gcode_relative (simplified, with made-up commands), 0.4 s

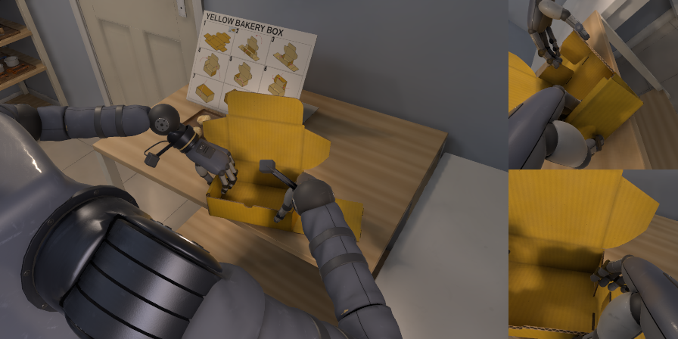R 521 -102 841, 0 46 -89, 100 7 4, 80, tips 15 -1 124, 21 93 126, 3 94 125, -12 95 121, -27 95 107. L 502 90 810, 15 -2 -99, -20 98 -5, 3, tips 15 -41 122, 20 -59 125, 4 -58 124, -12 -58 120, -28 -58 109. Base. Camera -24 -417 1500, 60 45 -66, 56 -82 -5

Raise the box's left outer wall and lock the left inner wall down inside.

T1 G91 G1 X0.0 Y0.0 Z0.0 A0.0 B0.0 C0.0 S78.8
T1 M100 (index) 0.0 0.8 -1.3
T2 G91 G1 X0.0 Y0.0 Z-8.6 A0.0 B0.0 C0.0 S0.0
T2 M100 (thumb) -2.3 14.3 9.0
T2 M100 (index) 0.4 -8.9 4.7
T2 M100 (middle) -0.3 -4.2 2.6
T2 M100 (ring) -0.2 -1.0 1.3
